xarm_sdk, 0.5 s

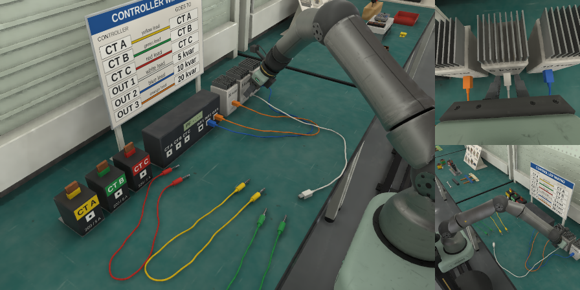R 663 -404 58, 53 0 -85, 0 -100 0, 30. Base. Camera 139 584 684, 44 -65 -62, -83 -56 0
arm.set_servo_cartesian([663.2, -403.8, 57.6, 179.9, -31.9, -0.1])
arm.set_gripper_position(231)
base.move(0.0, 0.0, 0.0)

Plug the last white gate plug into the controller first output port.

arm.set_servo_cartesian([592.3, -379.0, 107.3, 179.8, -32.0, 5.9])
arm.set_gripper_position(254)
